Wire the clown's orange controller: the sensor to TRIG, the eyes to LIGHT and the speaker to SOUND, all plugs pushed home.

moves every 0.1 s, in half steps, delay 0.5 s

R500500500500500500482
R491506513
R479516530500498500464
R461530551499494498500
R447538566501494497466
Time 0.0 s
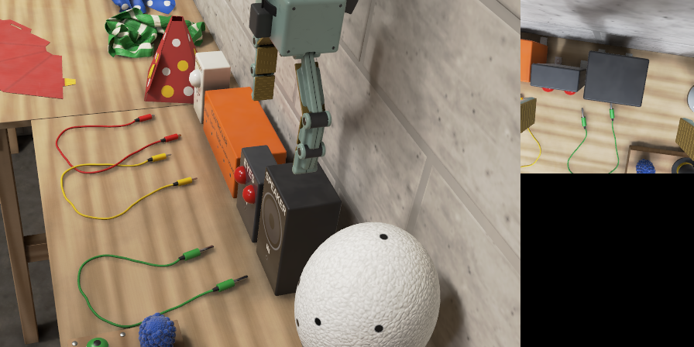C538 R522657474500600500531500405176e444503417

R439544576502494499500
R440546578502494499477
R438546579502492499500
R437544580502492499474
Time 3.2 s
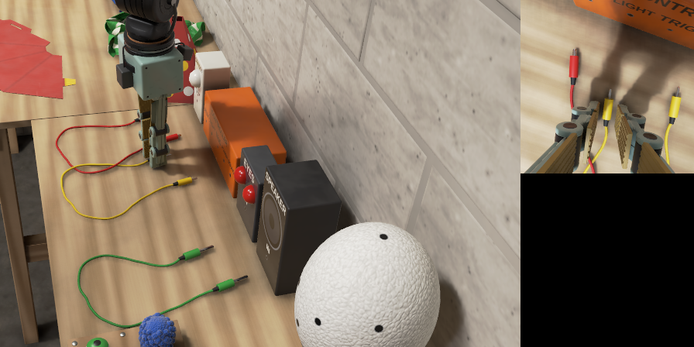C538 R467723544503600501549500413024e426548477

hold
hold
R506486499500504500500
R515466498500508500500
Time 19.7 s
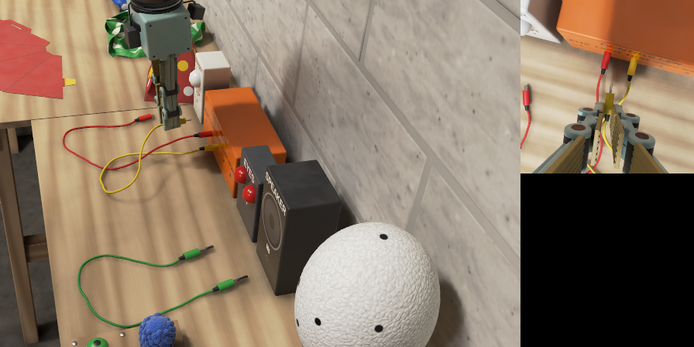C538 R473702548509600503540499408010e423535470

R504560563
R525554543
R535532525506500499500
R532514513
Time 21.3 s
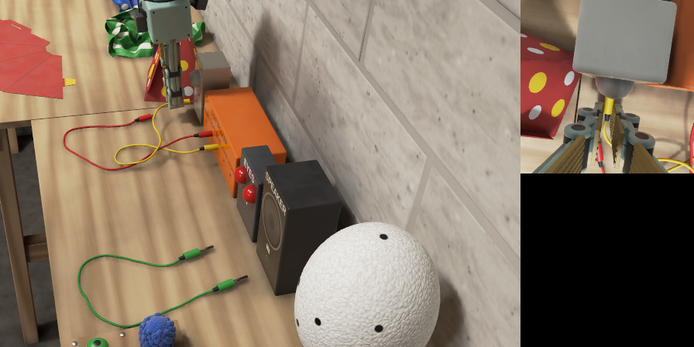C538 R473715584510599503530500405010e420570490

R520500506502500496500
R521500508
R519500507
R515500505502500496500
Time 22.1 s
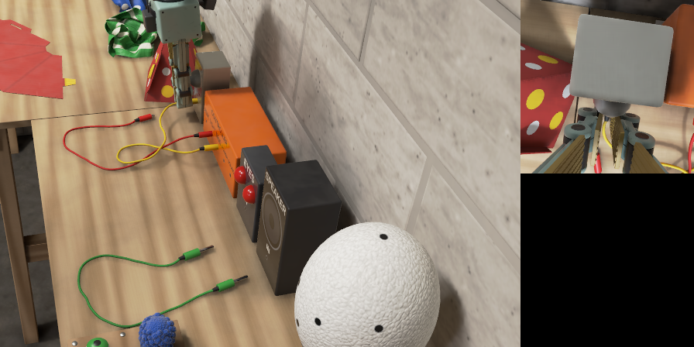C538 R477715585510599503530500405011e423574490

R503500501
R499500498
R499500498
hold
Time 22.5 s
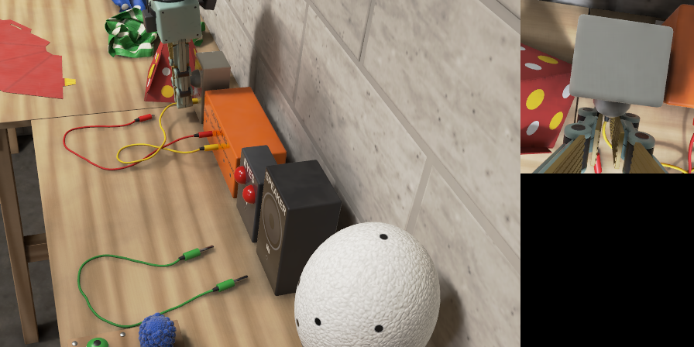C538 R477715585511599503530500405010e423573490

hold
R499500498500500500523
hold
hold
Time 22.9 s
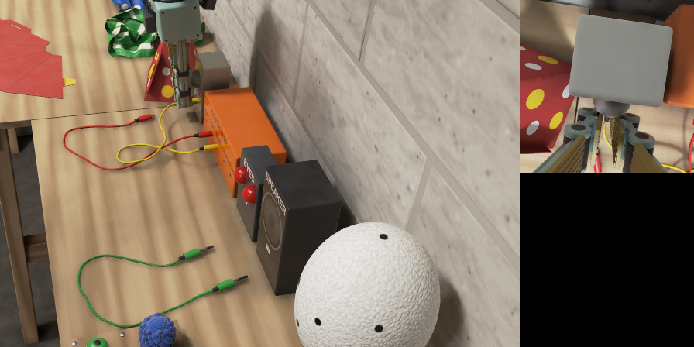C538 R477715585511599504530500405010e423573490

hold
hold
hold
hold
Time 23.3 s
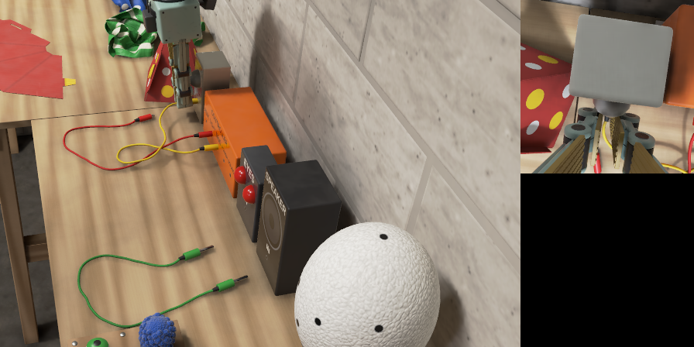C538 R477715585511599504531500405010e423573490

hold
R485486495500496500500
R470472490500490500500
R447462484500484500500
R432470479500478500500
R423486475498474501500
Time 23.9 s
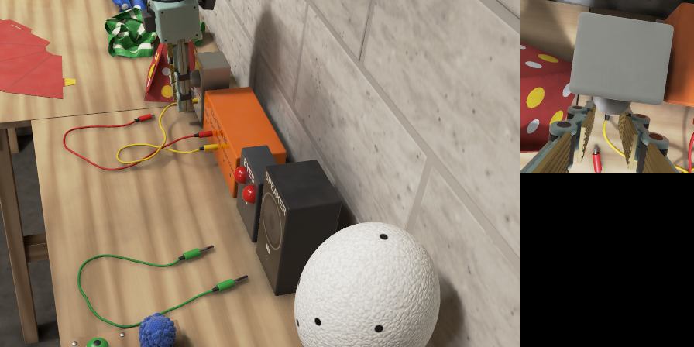C538 R477715585511599503530500405034e422573490

R429504476498476501500
R444522483498482501500
R462524488497488502500
R484514493497494502500
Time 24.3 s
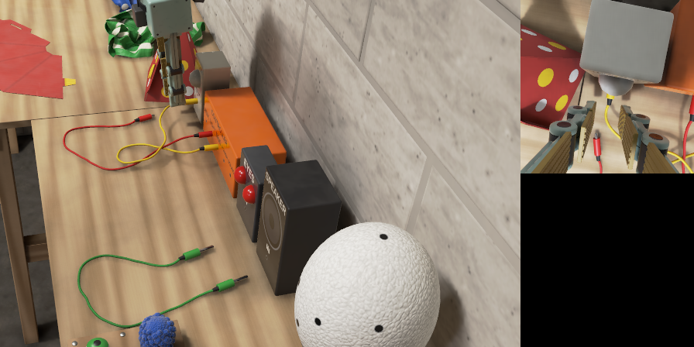C538 R471710583511599505537501407034e419564488

hold
hold
hold
hold
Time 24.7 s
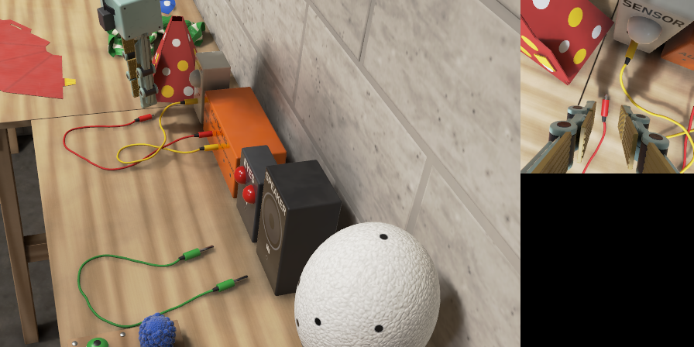C538 R456710578511599507552501415034e411553486

hold
R500520500
R500538500500500500490
R501548502
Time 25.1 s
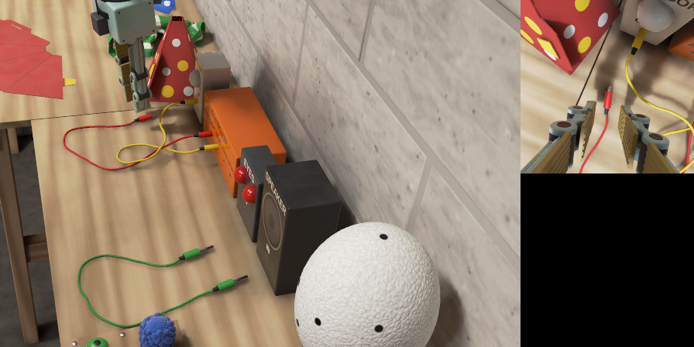C538 R454712577510599506555500416034e410553487

R500540500
R500530500
R499524498
R500512500
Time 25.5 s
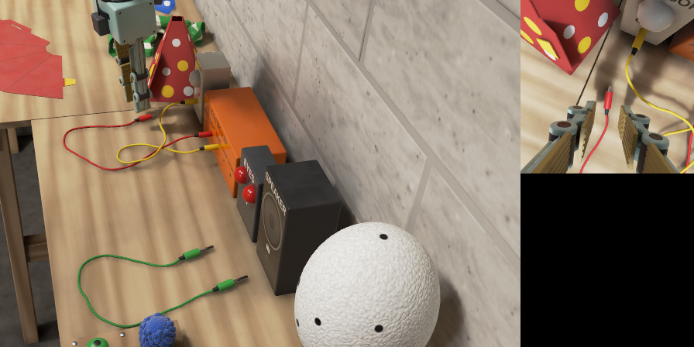C538 R454713577510599506555500416034e411555487

R500506500
hold
R500506500500500500490
R500506500500500500490
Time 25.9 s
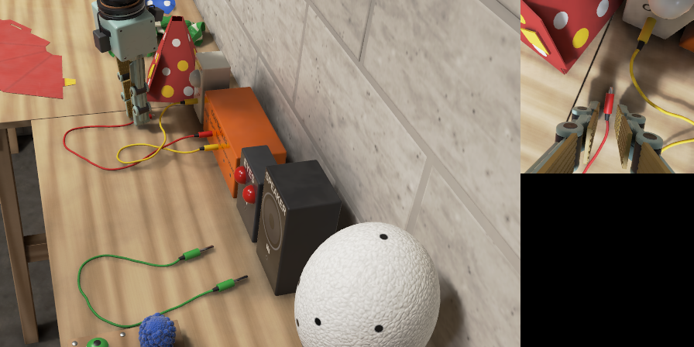C538 R454722577510599506555500416024e412561490

R500506500500500500490
R500504500502500499485
hold
hold
R500504500
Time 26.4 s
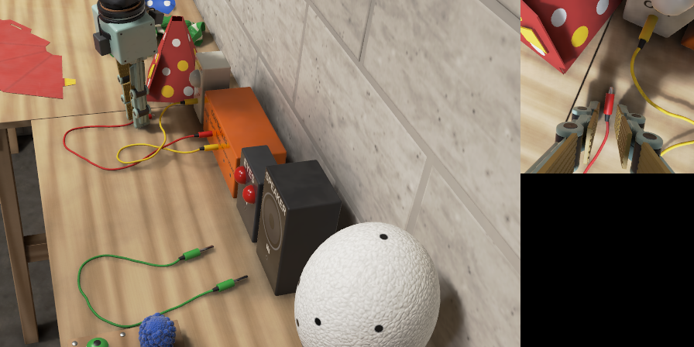C538 R454723577509599506555500416019e412561490

hold
hold
R502484496
R505460490
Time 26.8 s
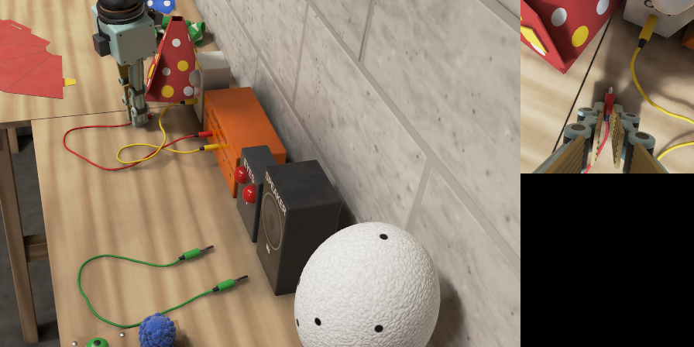C538 R454723577510599507555500416011e412561490

R510430482500502500500
R515418474498504501500
R521420454497506502500
R527434434497508502500
R532460416498508501500
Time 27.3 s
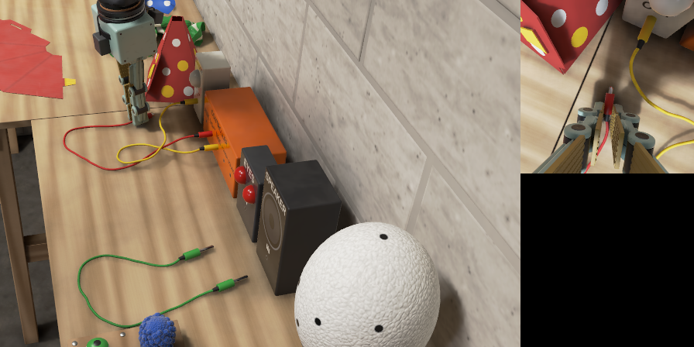C538 R454721577510599507555500416010e412560489

R537484404498508501500
R536498399497510502500
R536498399496512500500
R536498399496510500500
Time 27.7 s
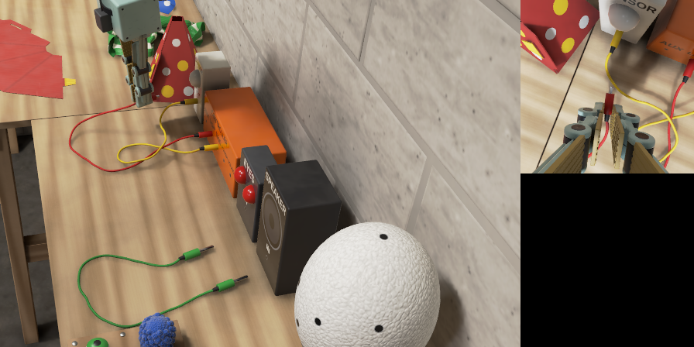C538 R458704569510599507552501414010e412546482

R536500399496510500500
R536502399496510500500
R536500399496510500500
R538500398496510500500
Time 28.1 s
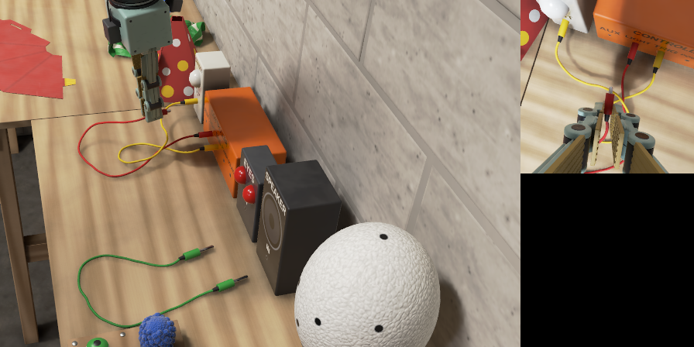C538 R465701548510599507546502411010e417533471

R537502401497510499500
R538508403497508499500
R541520408496508500500
R550546429496506500500
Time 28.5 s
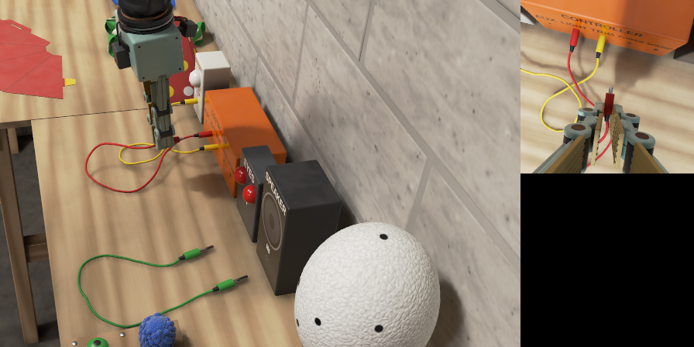C538 R473701526511599506539502408010e424525461

R557564455497504499500
R563558484
R568534502
R556514510
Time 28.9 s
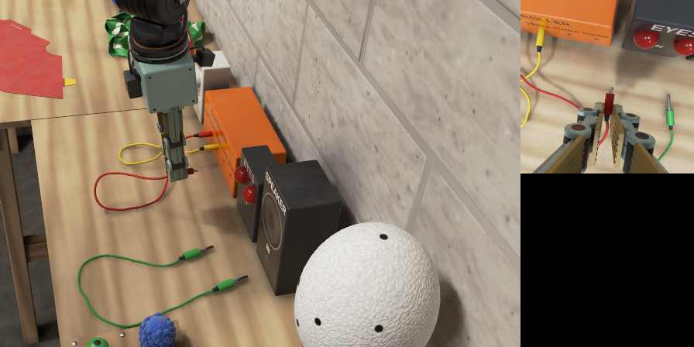C538 R481702504511599506533502406010e431519451

R540506511
R519498507
hold
hold
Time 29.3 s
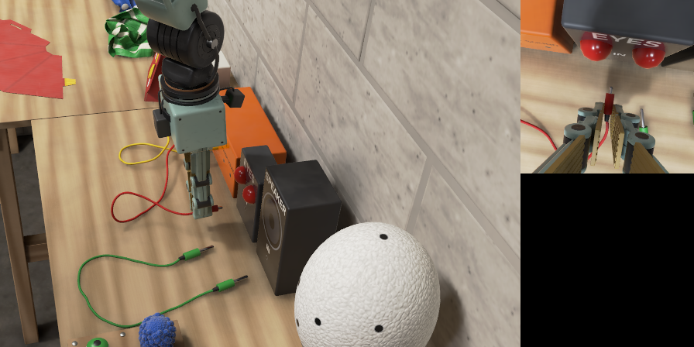C538 R494714496510599504531501405010e443527448

hold
R502500503498500501500
R505500504
R507500503
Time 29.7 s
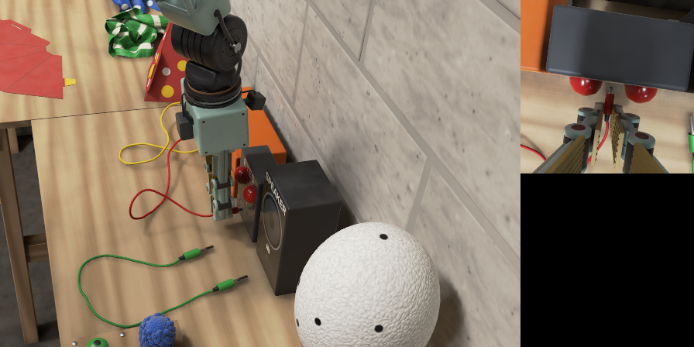C538 R501715498511599504530500405010e448532448

R508500502
R514500503
R518500505501500497500
R520500506
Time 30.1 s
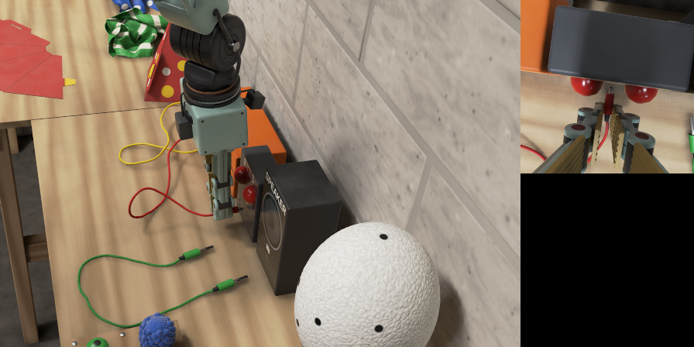C538 R501714498511599503530500405010e447532448

R522502510503502493500
R520502509
hold
R516500507502500496500
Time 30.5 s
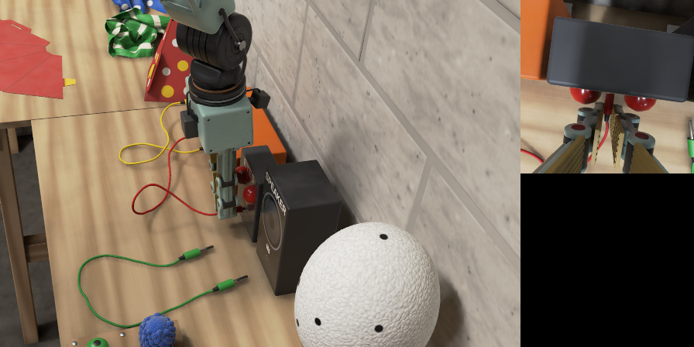C538 R503714499510599503530500405010e448533448

hold
hold
R510500505502500496500
R507500503500500500500
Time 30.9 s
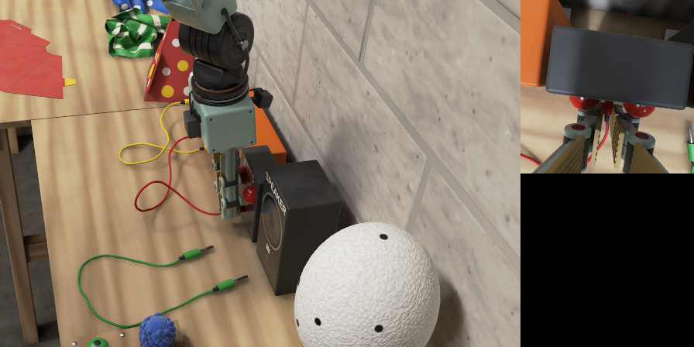C538 R505715499512599503530499405011e449533449

R501500502
R497500499
hold
hold
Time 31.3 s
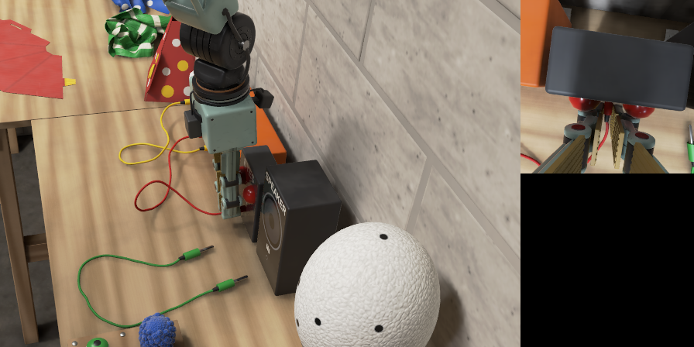C538 R505715499511599503530500405011e449533449

R497500499499500503523
hold
hold
hold
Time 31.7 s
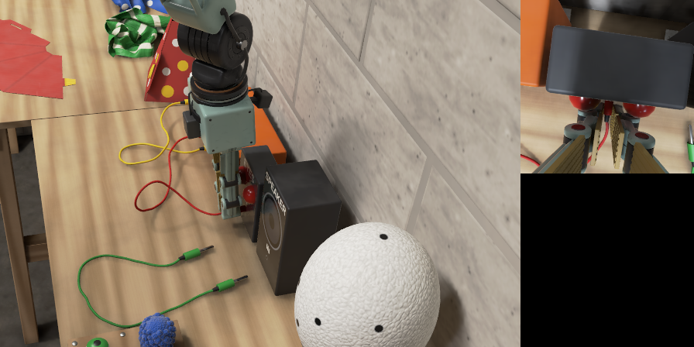C538 R505715499513599503530499405011e449533449

hold
hold
hold
hold
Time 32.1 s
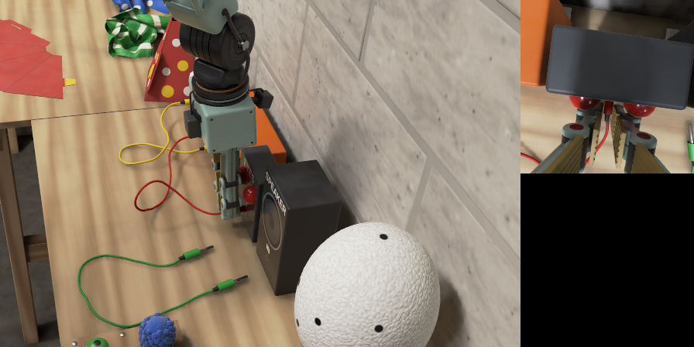C538 R504715499511599503530500405020e449533449

R488482489501498502500
R477468472499494503500
R479462444499488503500
R490474419498484504500
R501486400497484507500
R509496398495482508500
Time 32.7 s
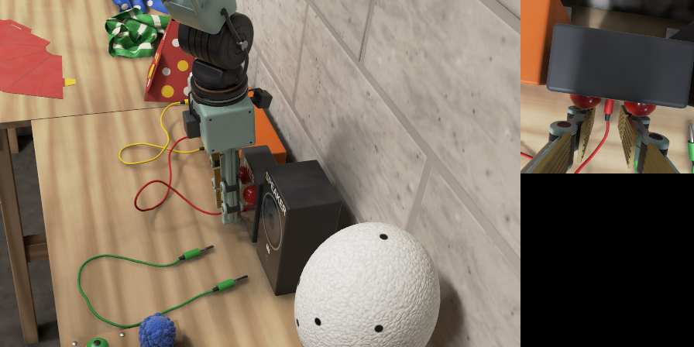C538 R504714499511599503530500405034e449533449

R514508402495482508500
R511514408495484508500
R509520431496488505500
R507524455495492503500
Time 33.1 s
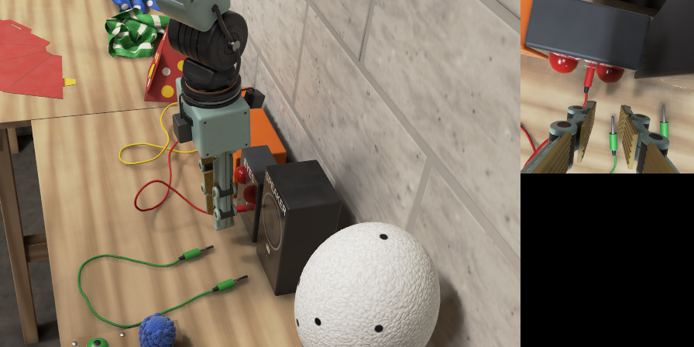C538 R500708485509599504539500408034e447524441

R502516477497496502500
hold
hold
hold
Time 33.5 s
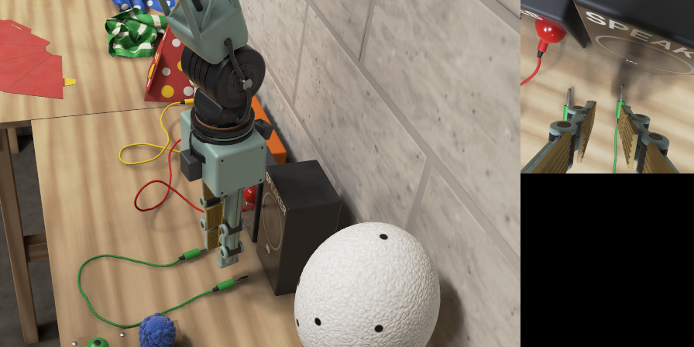C538 R503709465504600503551501414034e454520429

R500520500
R498538501500500500490
R500546500
R500540500
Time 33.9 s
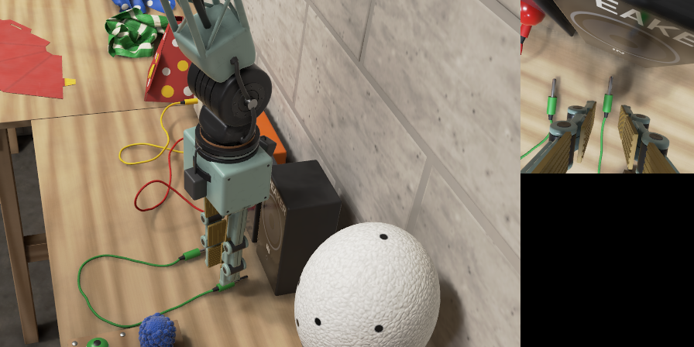C538 R503712460503600503553501415034e458522426

R500532500
R500524500
R500510500
hold
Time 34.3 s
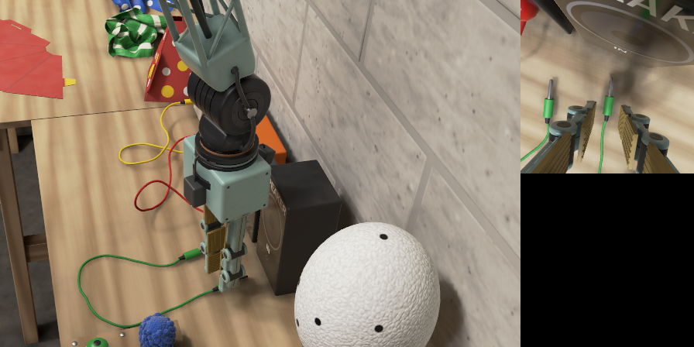C538 R503717461503600502553500415033e459525428

R500506500500502500490
R500506500500502500490
R500506500500500500490
hold
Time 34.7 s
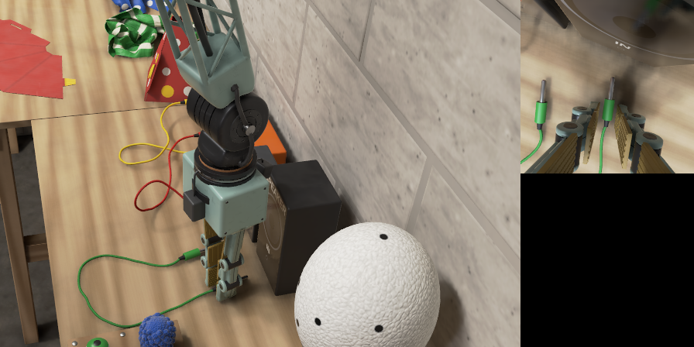C538 R503723460503600502553500415024e462530430

R501506502502500499486
hold
hold
hold
hold
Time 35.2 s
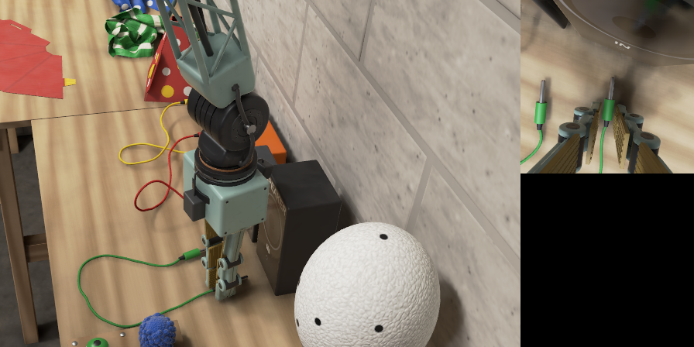C538 R503723460502600501553500415014e463531431

hold
R501486502500508500500
R504468507500518500500
R507456519500526500500
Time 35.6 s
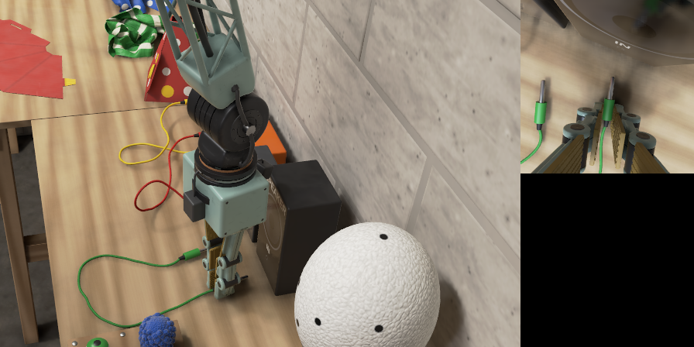C538 R503723460503600502553500415012e463531431

R512464530500530500500
R518480529498524501500
R520494521498514501500
R514502510500506500500
R505500504502502499500
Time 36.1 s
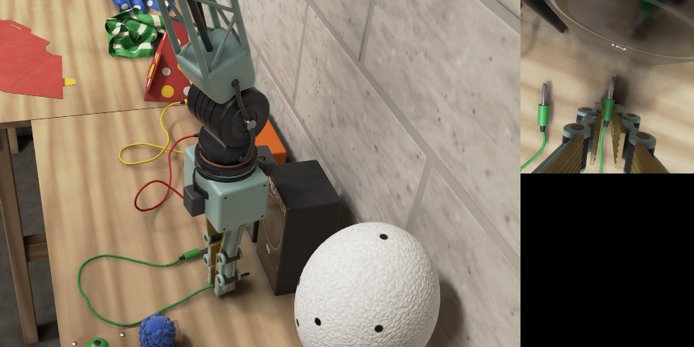C538 R503720461503600502547500412012e461528430

hold
R499500498502500499500
hold
hold
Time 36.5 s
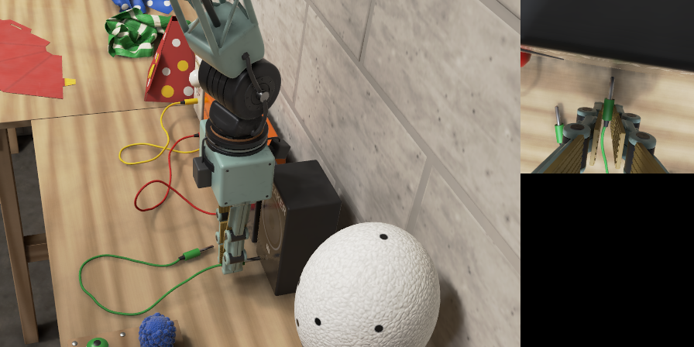C538 R507715466502600500531499405012e459527431

R504500502
R508500502
R509500504
R509500504
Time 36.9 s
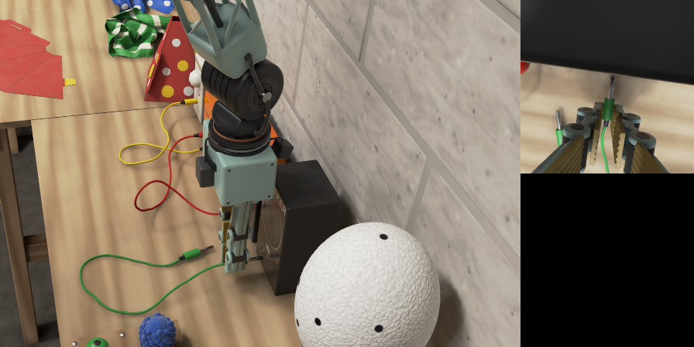C538 R508715467503600501530500405012e459527431

R514500503
R519500504
R521500508
R520500506
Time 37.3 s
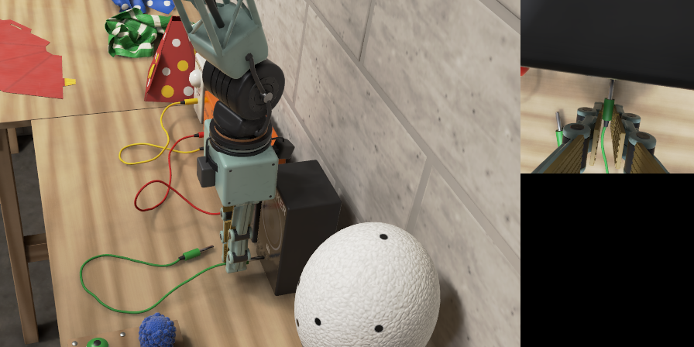C538 R508715467503600501530500405012e460528431

R521500508501500497500
R523500507502500496500
R527500509
R524500508502500496500
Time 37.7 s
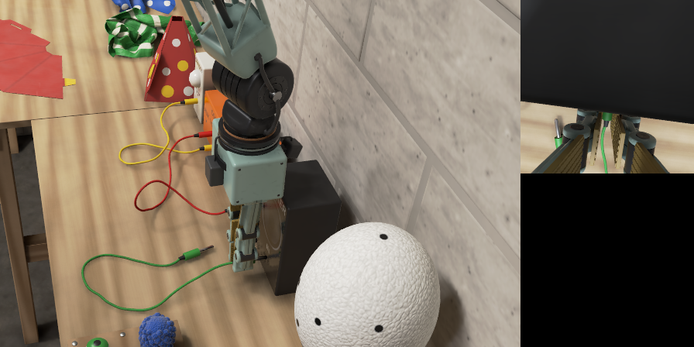C538 R511715468502600501530500405012e461529431

R518500505
hold
hold
R513498506501500497500
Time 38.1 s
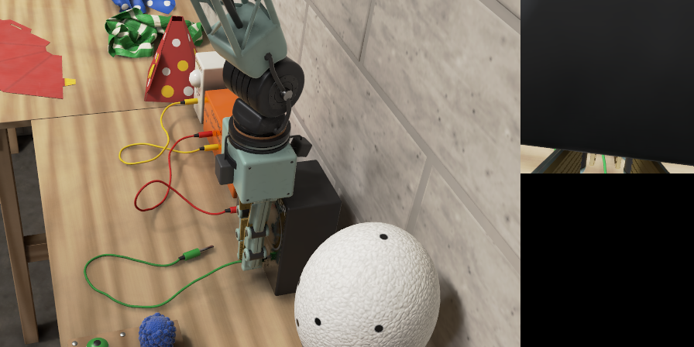C538 R515715469503600501530500405012e462531431

R508498505
R504500502501500497500
R500500500
R499498498
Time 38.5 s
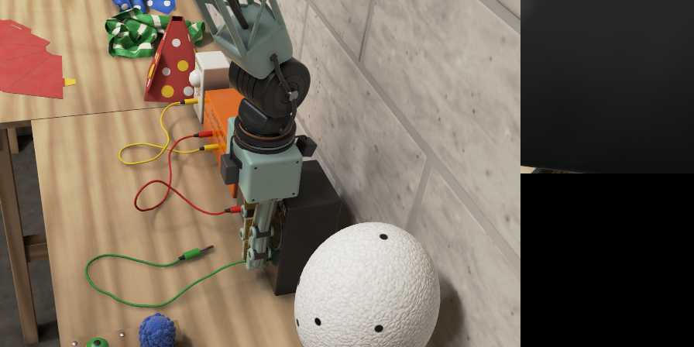C538 R516715469502600501530500405012e463531431

hold
hold
R498498501500500500522
hold
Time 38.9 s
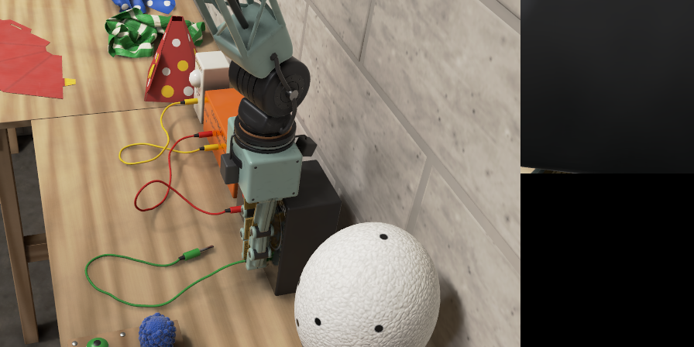C538 R516715469502600500530500405012e463531431

hold
hold
hold
hold
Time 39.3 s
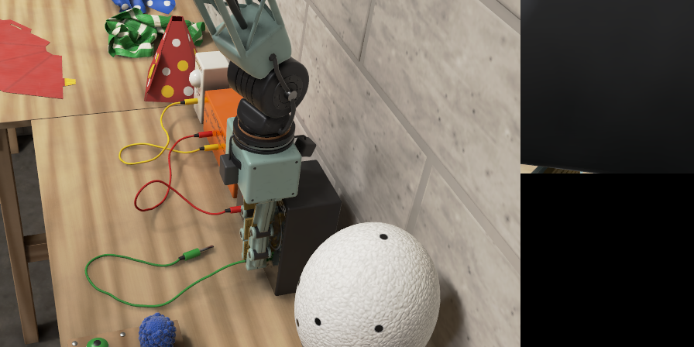C538 R516715469503600501530500405012e463531431

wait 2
R483484496500496500500
R463468497500490500500
R436460507500484500500
R417470519500480500500
R409490529498478501500
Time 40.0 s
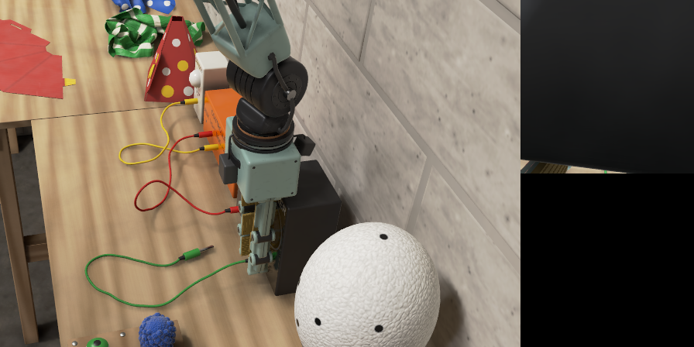C538 R516715470503600501530500405034e462531431

R414506533498478501500
R434524530499482503500
R455526519499488503500
R479520508
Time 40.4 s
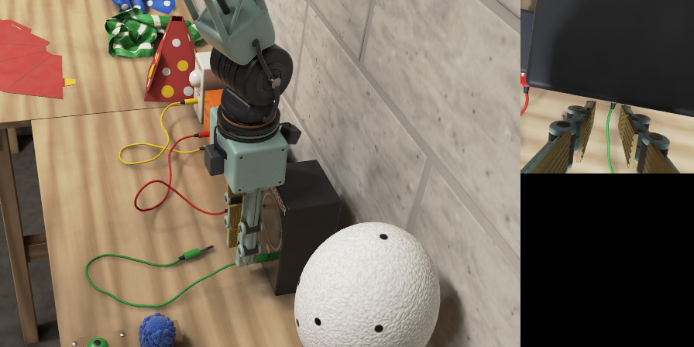C538 R509709470503600502537500407034e457524430

hold
hold
hold
R500518500
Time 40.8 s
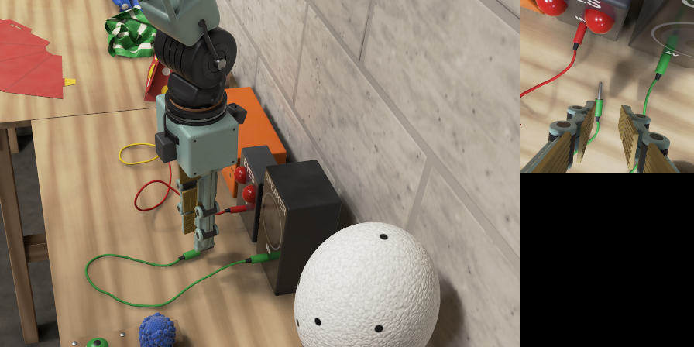C538 R491710476504600502551499414034e447521437

R500536500500500500490
R500546500
R499542498
R499532498
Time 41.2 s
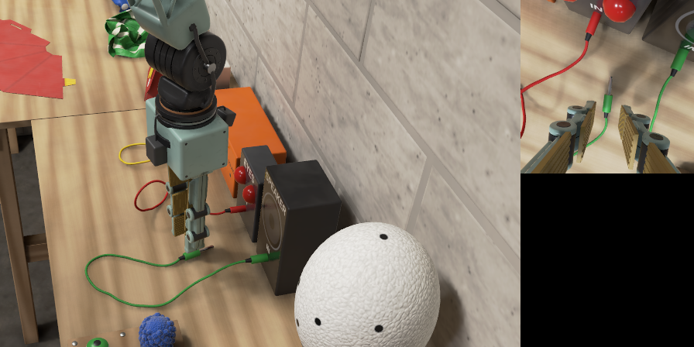C538 R488712477503600502553500415034e447522439

R500522500
R500510500
R500506500502500499490
R500506500502500499490
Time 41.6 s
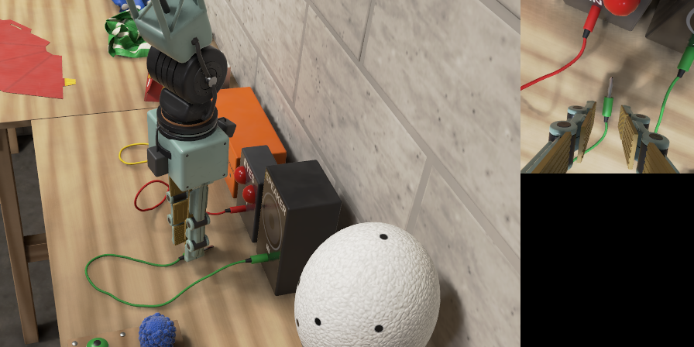C538 R488718477503600501553500415029e450527442

R500504500500500500483
hold
hold
hold
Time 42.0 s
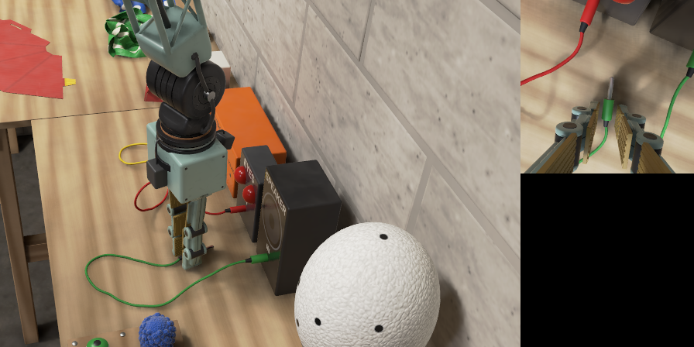C538 R488723477503600501553500415024e451530443

hold
hold
R500482504
R501460509500502500500
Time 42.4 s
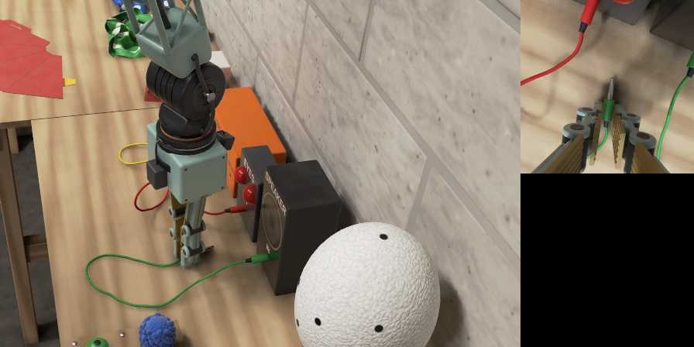C538 R488723477503600502553500415012e452530443

R497434521500508500500
R493426538500512500500
R485440563498512501500
R481464590498514501500
R477488602498516501500
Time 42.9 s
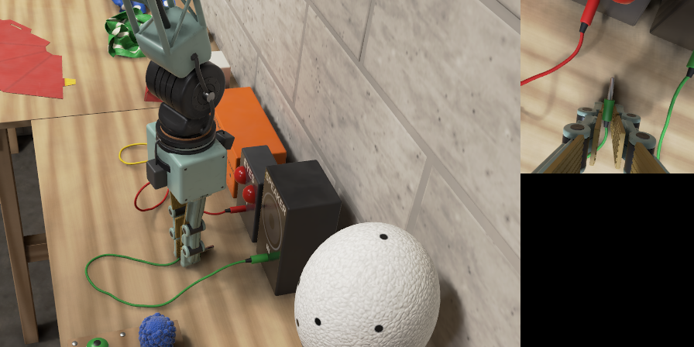C538 R488722477503600502553500415012e451529443

R474500606500516500500
R482520603504514500500
R493538594504512500500
R520544573504510500500
